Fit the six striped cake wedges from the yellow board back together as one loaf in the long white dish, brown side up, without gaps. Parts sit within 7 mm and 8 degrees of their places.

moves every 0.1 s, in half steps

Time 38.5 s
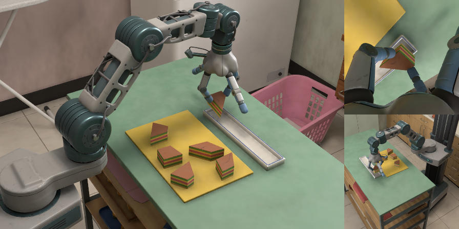C536 R540725583500600500585500553043t500469657i629500634m500532657r372500634e483653540

R511502505502496500500
R521506507502494500500
R518512502500496500500
R507514498
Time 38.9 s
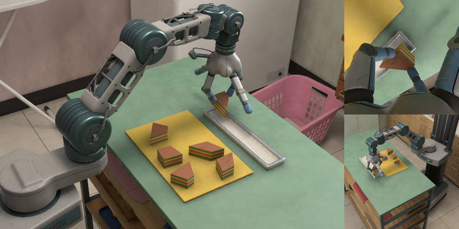C536 R544726584500600500583500555043t500469657i629500634m500532657r372500634e486656540

R500522498
R500532500
R500534502
R500528502
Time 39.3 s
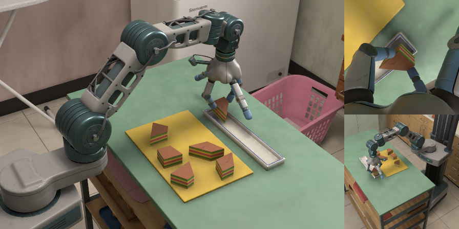C536 R544732584500600500583500555043t500469657i629500634m500531656r372500634e486657541

R500526500t500501500m500499501
R500522502t500502500m500499502
R497516505t500504500m500497502
R496506509t500506499m500495501
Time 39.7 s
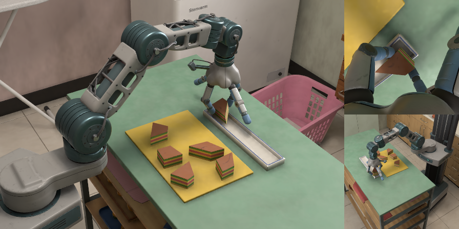C536 R543736584500600500583500555046t500467658i629500634m500533659r372500634e486657541

R496500509t500508499m500493500
R497502505t500509497m500491497
hold
R500502502
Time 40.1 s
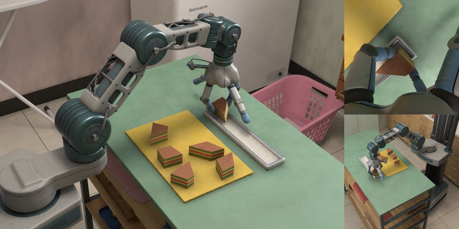C536 R543736585500600500583500555044t500470658i629500634m500533660r372500634e486657542

R500502502t500500499m500497497
hold
hold
R498496500t500502498m500493496
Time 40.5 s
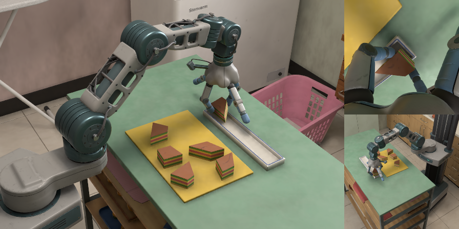C536 R543736585500600500583500555046t500468658i629500634m500534658r372500634e486657542

R496492499t500503498m500491496
R491490496500502500500t500505498m500489496
R485494494500504500500
R485496494500504500500
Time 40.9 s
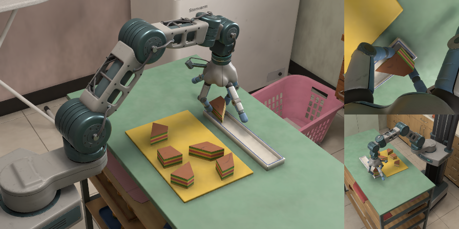C536 R541735585500600500584500554045t500467657i629500634m500532657r372500634e484655541

R488500497t500503501m500499501
R494500499500502500500t500505501m500498502
Rt500507501m500495501
Rt500507500m500492500
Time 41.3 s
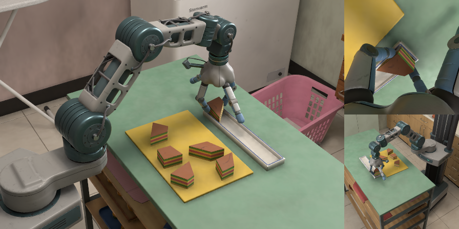C536 R539735584500600500585500553045t500470659i629500634m500534659r372500634e483654540

Rt500506499m500488498
Rt500505496m500485495
R500504498
R499506496
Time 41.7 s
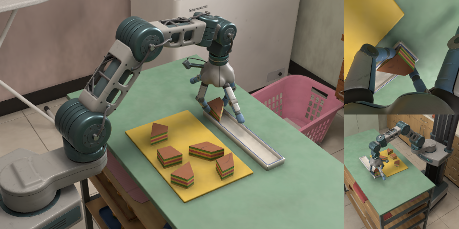C536 R539735584500600500585500553044t500470658i629500634m500533660r372500634e483654541

R499508496
R499508498t500500501m500498497
R499506498m500499497
hold
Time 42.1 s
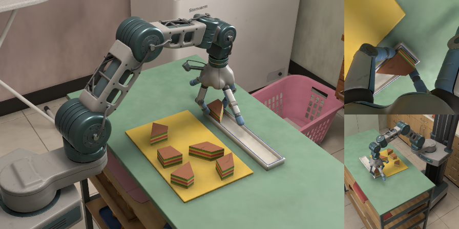C536 R539737584500600500585500553046t500468658i629500634m500534658r372500634e483654540

R500500500t500502499m500495497
Rt500502498m500491497
R500500500m500492498
Rt500501500m500498500
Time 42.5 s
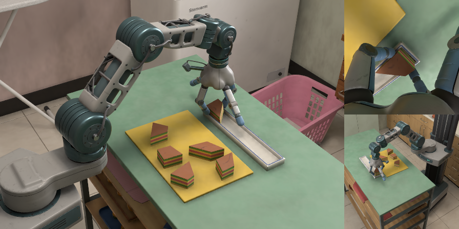C536 R539737584500600500585500553045t500468658i629500634m500533657r372500634e484654540

Rt500499501m500503501
Rt500497501m500505500
Rt500495500m500506500
Rt500488499i498500502m500512499r502500502
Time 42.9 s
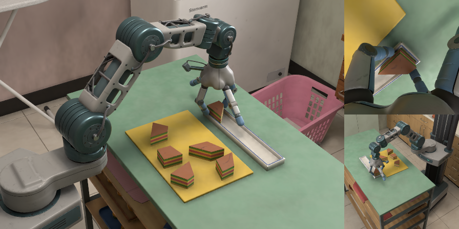C536 R539737583500600500585500553053t500465659i629500634m500538658r372500634e483654540

Rt500490499i497500503m500508500r503500503
Rt500494500i497500503m500503500r503500503
Rt500499500i498500502r502500502
Ri498500502r502500502
Rm500499500
hold
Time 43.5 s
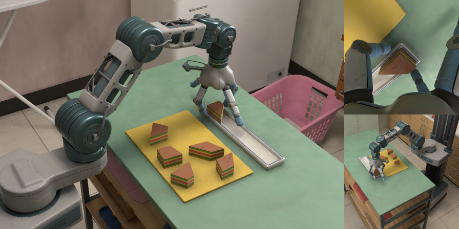C536 R539737583500600500585500553069t500456658i624500638m500544658r376500638e483654540

hold
R500484500t500503499m500496499
R500468500t500510497i496500504m500486496r504500503
R500460500t500505499i499500501m500493499r501500501
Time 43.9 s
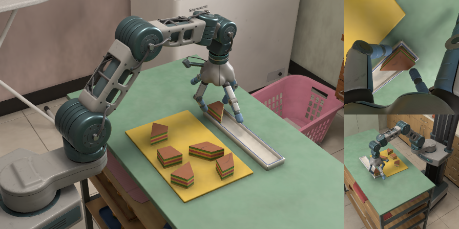C536 R539732583500600500585500553055t500462656i623500640m500536656r378500640e483654540

R499462498500496500500t500510498i496500503m500485496r505500504
R497470481500482500500t500496502i502500498m500506502r498500498
R494478457500466500500
R490488432500448500500
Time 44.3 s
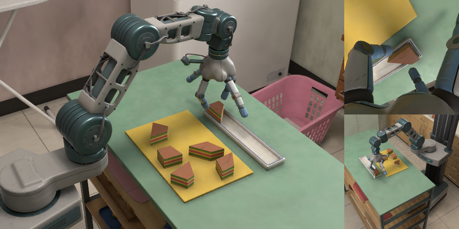C536 R538727577500600501574499567059t500460658i623500639m500538657r377500639e481650536

R486496414500432500500
R485500402498420501500
R485502395498414501500
R483502393500412502500
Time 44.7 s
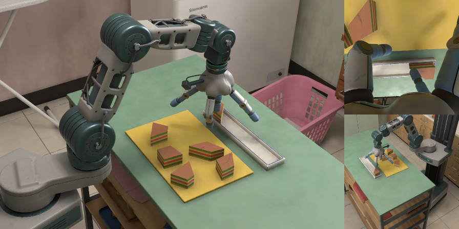C536 R535727556500600500522500598062t500459658i624500638m500540657r376500638e476643521

R483500395500414500500e479478419
R485500404498420500500
R488502417498432501500
R489502437498448501500
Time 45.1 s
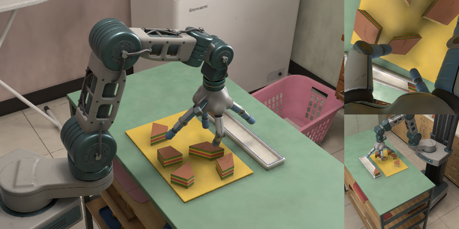C536 R532727536500600500467500594062t500459658i624500638m500540657r376500638e472639505

R492500457500464502500
R497500479500482500500
R499502494
hold
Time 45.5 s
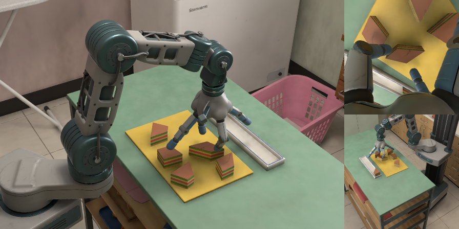C536 R531727532500600500456500590062t500459658i624500638m500540657r376500638e470638501

hold
R500510500
R500522502
R500528502
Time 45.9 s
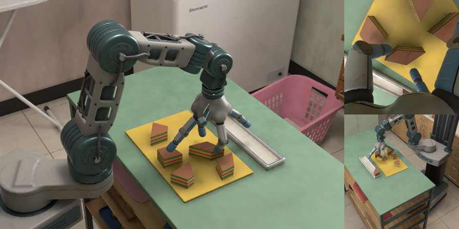C536 R531730532500600500456500590062t500459658i624500638m500540657r376500638e471638502

R500530500
R500528500
R500522500
R500512500
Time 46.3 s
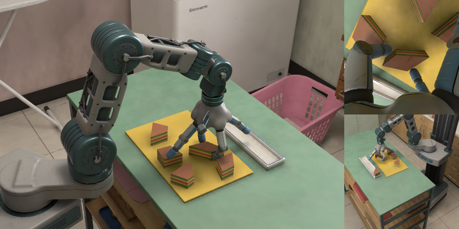C536 R531736532500600500456500590062t500459658i624500638m500540657r376500638e473639503

hold
hold
hold
Rt500510500i502500498m500491501r498500498
hold
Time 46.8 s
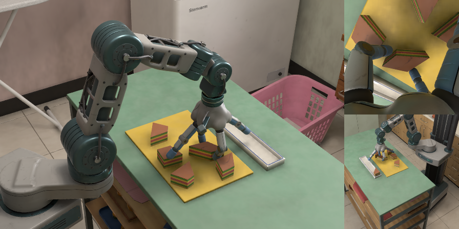C536 R531736532500600500456500590053t500465658i625500637m500536658r375500637e473639503

Ri502500498m500491500
Rm500494499
Rt500503499m500492498
Rt500504499m500488498
Rt500505498m500487497
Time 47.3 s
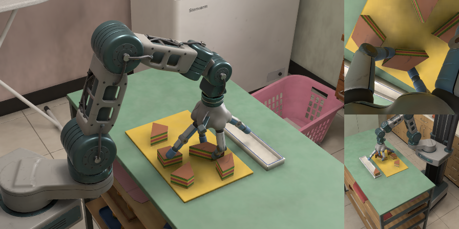C536 R531736532500600500456500590044t500468658i626500636m500531659r374500636e473639503

Rt500507498m500486496
Rt500508497m500485494
Rt500510496
hold
hold
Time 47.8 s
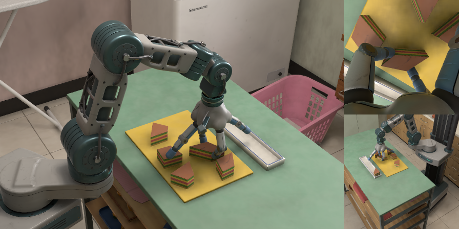C536 R531736532500600500456500590043t500468657i626500636m500530659r374500636e473639503

R500486500
R500470500
R500454500
R500446502
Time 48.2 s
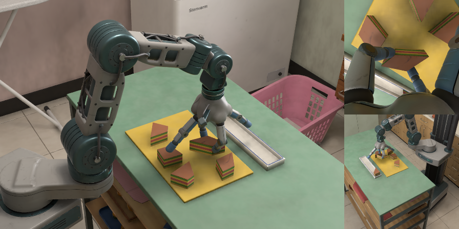C536 R531728532500600500456500590043t500468657i626500636m500530659r374500636e471638502

R503454511500510502500
R509470521500524502500
R519486533500536500500
R522494543500544500500
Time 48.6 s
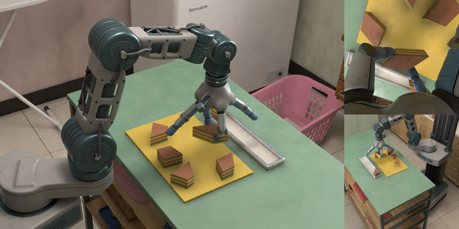C536 R534723538500600500475500597043t500468657i626500636m500530659r374500636e471639505

R523498551500552500500
R524500553500556500500
R526502554500558500500
R528500554500558500500
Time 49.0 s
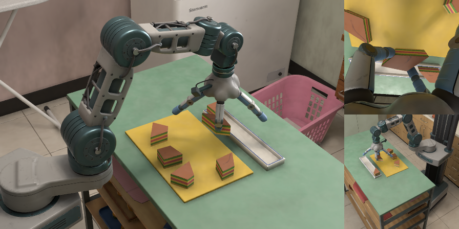C536 R539723549499600500517500598043t500468657i626500636m500530659r374500636e477642514

R528500554500556498500
R526500554500556498500
R526500554500558498500
R526500554500556500500
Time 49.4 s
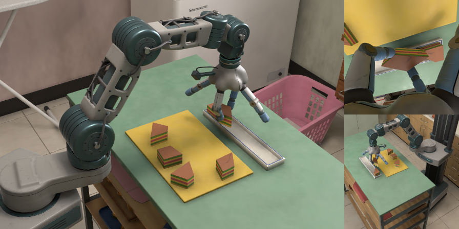C536 R545723561500600500557500582043t500468657i626500636m500530659r374500636e482647524

R523504549500552500500
R521508542500544498500
R515508532500534498500
R511508521502522499500
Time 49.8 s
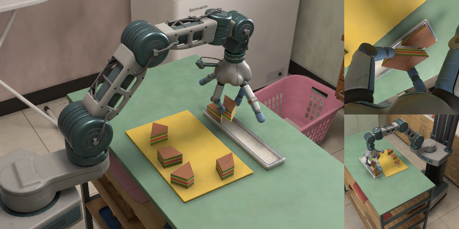C536 R549724569500600500579500561043t500468657i626500636m500530659r374500636e487653532

R506504510502510499500
hold
R500498502500500500500
hold
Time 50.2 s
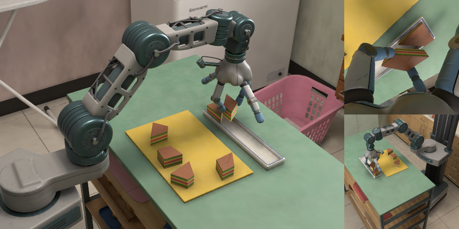C536 R549725570500600500581500559043t500468657i626500636m500530659r374500636e488654533

hold
R498514500500502500500
R496526501
R495532505500502500500
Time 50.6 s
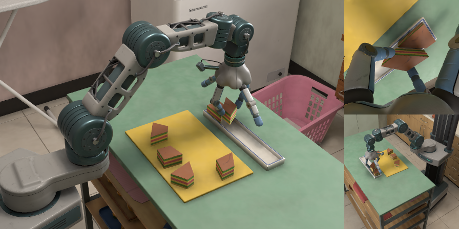C536 R549729570500600500582500558043t500468657i626500636m500530659r374500636e488654533

R494532507
R495528505
R498522501
R500518502
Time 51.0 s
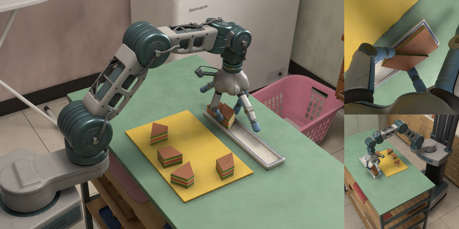C536 R548734571500600500582500558043t500468657i626500636m500530659r374500636e488654534

R500514502
hold
hold
hold
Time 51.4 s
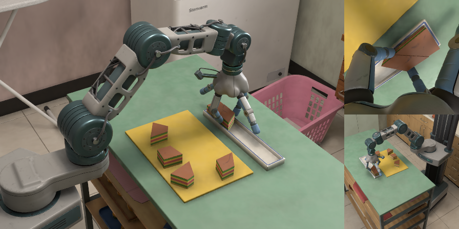C536 R548736572500600500582500558043t500468657i626500636m500530659r374500636e488655534

Rt500501500m500499499
Rt500501500m500501500
R500498500t500498500m500502500
Rt500496500m500503500
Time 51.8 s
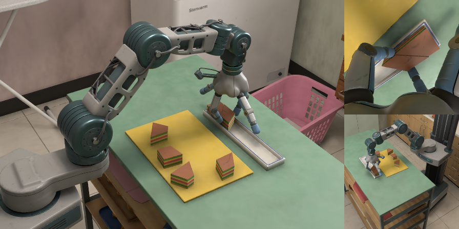C536 R548736572500600500582500558047t500467658i626500636m500533659r374500636e488655534

Rt500489500i499500501m500511499r500500501
Rt500489500m500511499r501500501
Rt500495500i498500502m500507499r502500502
hold
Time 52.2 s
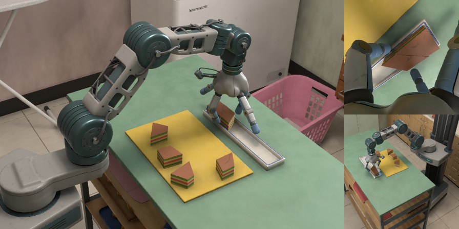C536 R548735572500600500582500558067t500457658i625500637m500543658r375500637e488655534

R500498500
R500488500
R500476500
R500468500
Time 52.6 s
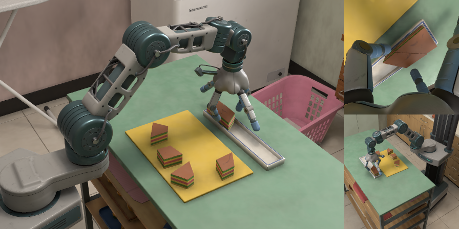C536 R548732572500600500582500558066t500457658i624500638m500543658r376500638e488654534

R499466498500498500500
R487470495500484500500
R474476489500466500500
R458488486500446500500
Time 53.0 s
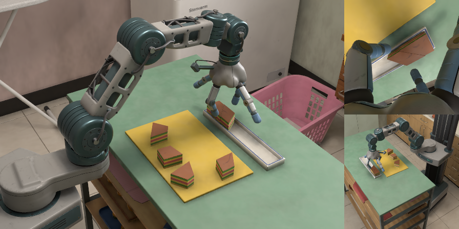C536 R544726570500600500570499571066t500457658i624500638m500543658r376500638e485651532

R449496481500430500500
R441500479500420500500
R435500478498416501500
R434500476498412501500e461474457
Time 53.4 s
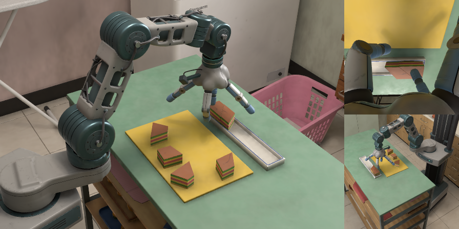C536 R531726566500600500517500599066t500457658i624500638m500543658r376500638e476644525

R434502476500412502500
R434500474500412502500
R433500477500412502500
R433500477500412500500
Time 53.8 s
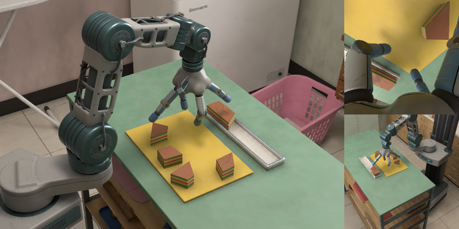C536 R517727560500600501452500588066t500457658i624500638m500543658r376500638e467639515

R434502476498412500500
R435500478498412501500
R435500478498414501500
R441502479500422502500
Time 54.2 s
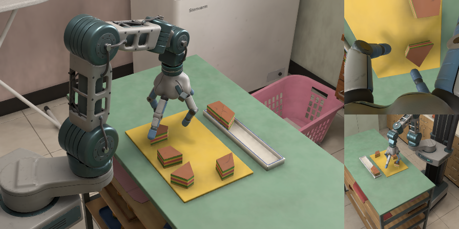C536 R503727555501600500409501540066t500457658i624500638m500543658r376500638e459636505

R449500481500434502500
R462500487500450502500
R474500489500464502500
R487500495500482500500
